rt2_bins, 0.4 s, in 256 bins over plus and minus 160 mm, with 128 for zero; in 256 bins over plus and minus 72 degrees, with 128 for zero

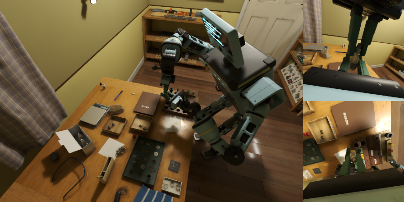R 548 12 208, 0 -1 -100, -56 -83 0, 18. L 557 3 175, 59 -81 -1, -81 -59 -2, 22. Base. Camera 806 665 843, -17 -67 -72, -97 25 0

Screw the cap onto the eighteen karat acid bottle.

0 128 128 128 128 127 82 255 128 128 128 128 128 128 227 128 128 128
